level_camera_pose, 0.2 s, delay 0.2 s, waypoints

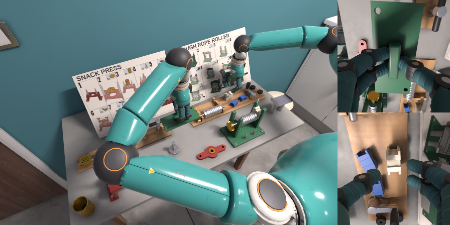R 284 635 707, -1 100 0, -41 -1 91, 34, tips 0 -26 145, 12 25 147, -12 25 147. L 17 520 438, 1 100 3, -41 -2 91, 8, tips 0 13 145, 12 -12 146, -12 -12 146. Base. Camera 726, -4 75 66, 100 5 0
R571659427499600500459499591034t500500500i500500500m500500500 L504630360501600503459498591008t500500500i500500500m500500500 B500500500

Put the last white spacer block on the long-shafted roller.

R571669427499600500457499590034m500501500 L504630359501600503458498591000t500476487i500522489m500522489
